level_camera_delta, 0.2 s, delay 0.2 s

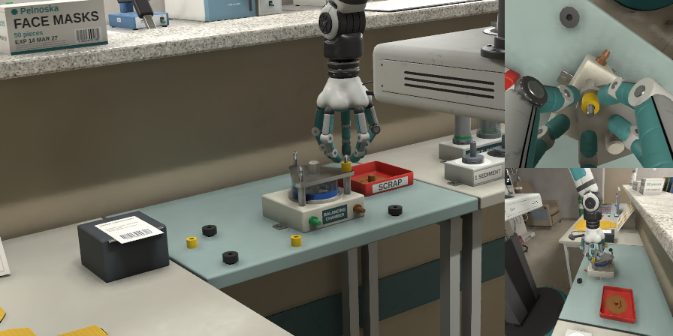R 157 404 1560, 0 100 0, -98 0 -18, 39, tips 0 -28 147, 26 -9 146, 16 22 146, -16 22 146, -26 -9 147. Base. Camera 532, -2 26 96, 100 6 0

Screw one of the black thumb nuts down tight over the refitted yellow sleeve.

R548477492500453500501t500500500i500500500m500500500r500500501l500500500
